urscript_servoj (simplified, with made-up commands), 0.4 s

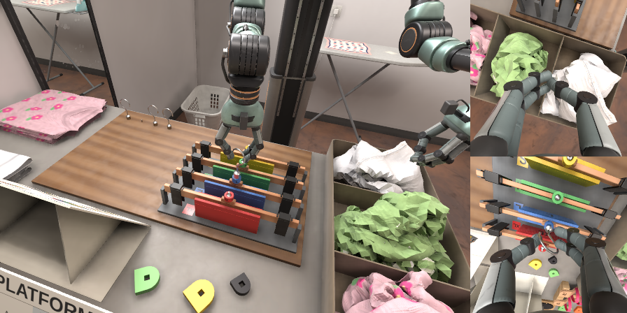R joints 32 1 68 1 -100 -94, 584 -247 1017, 0 0 -100, -6 100 0, 19, tips 0 -19 145, 12 17 146, -12 17 146. L joints 33 5 68 30 -100 3, 588 181 1046, 1 -42 -91, -100 0 0, 0, tips 0 6 144, 12 -3 146, -12 -3 146. Torso joints 937. Base. Camera 1045 -266 1397, -76 2 -64, -3 100 6
right: servoj([0.5527, 0.0194, 1.1876, 0.0146, -1.7373, -1.6401])
right: rq_move(217)
right: set_thumb([0.000, -0.019, 0.145])
right: set_index([0.012, 0.017, 0.146])
right: set_middle([-0.012, 0.017, 0.146])
left: servoj([0.5682, 0.0886, 1.1832, 0.5157, -1.7418, 0.0445])
left: rq_move(255)
left: set_thumb([0.000, 0.006, 0.144])
left: set_index([0.012, -0.003, 0.146])
left: set_middle([-0.012, -0.003, 0.146])
set_torso([0.937])
set_base([0.000, 0.000, 0.0000])

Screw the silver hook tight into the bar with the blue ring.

right: servoj([0.5630, 0.0097, 1.1706, 0.0067, -1.7345, -0.7079])
right: set_index([0.012, 0.016, 0.146])
left: set_thumb([0.000, 0.005, 0.144])
left: set_index([0.012, -0.002, 0.146])
left: set_middle([-0.012, -0.002, 0.146])
set_base([0.000, 0.000, 0.0005])
